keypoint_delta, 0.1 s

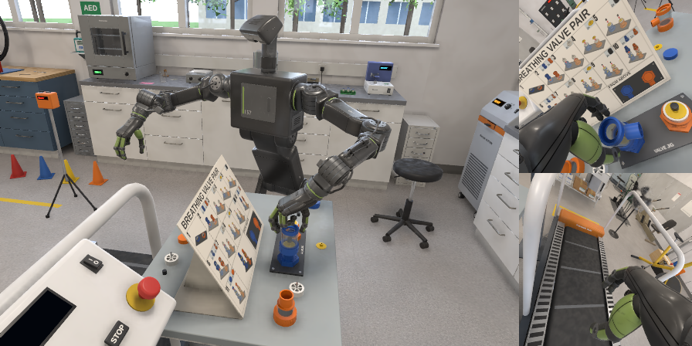R -487 511 1239, 2 100 -3, -62 -1 -78, 64, tips 15 7 124, 24 86 126, 6 86 125, -10 41 66, -22 39 59. L 104 562 823, 2 100 0, 100 -2 -7, 56, tips 15 -11 125, 24 -82 125, 6 -83 126, -10 -40 65, -22 -39 60. Base. Camera 692, 1 43 90, 100 -3 0

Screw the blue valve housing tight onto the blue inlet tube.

R500500500498500496503500503t500500500i500500500m500500500r500500500l500500500 L502500501486501525509500474t500492499i499504500m500504499r500499499l501500499 B500500500
